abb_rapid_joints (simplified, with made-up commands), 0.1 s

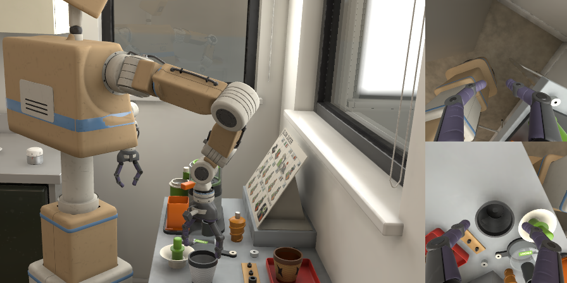R joints 68 80 -127 124 -38 -33 23, 142 -419 874, 0 0 -100, -12 99 0, 96, tips 0 -57 146, 0 56 147. L joints 73 21 -120 73 -51 -5 -53, 385 239 833, 0 0 -100, 95 -30 0, 35, tips 0 26 146, 0 -26 146. Torso joints 647. Base. Camera -775 -1276 1525, 72 65 -26, 68 -73 4
T_ROB_R: MoveAbsJ [68.3,79.9,-127.0,124.5,-38.0,-32.6,23.1], v10, fine, tool0;
T_ROB_R: g_MoveTo 95.9;
T_ROB_R: Set_thumb [0.0,-56.5,145.9];
T_ROB_R: Set_index [0.0,56.0,146.5];
T_ROB_L: MoveAbsJ [73.1,21.0,-119.5,73.1,-51.4,-5.5,-52.9], v10, fine, tool0;
T_ROB_L: g_MoveTo 35.2;
T_ROB_L: Set_thumb [0.0,26.0,145.7];
T_ROB_L: Set_index [0.0,-25.8,146.4];
Set_torso [646.7];
Set_base [0.0,0.0,0.0];

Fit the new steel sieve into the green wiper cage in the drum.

T_ROB_R: MoveAbsJ [66.8,78.5,-127.3,122.2,-35.7,-32.0,22.1], v100, fine, tool0;
T_ROB_R: g_MoveTo 93.9;
T_ROB_R: Set_thumb [0.0,-55.9,145.9];
T_ROB_R: Set_index [0.0,55.0,146.5];
T_ROB_L: g_MoveTo 35.3;
T_ROB_L: Set_thumb [0.0,26.1,145.7];
T_ROB_L: Set_index [0.0,-25.9,146.3];
Set_base [-0.1,0.1,0.0];
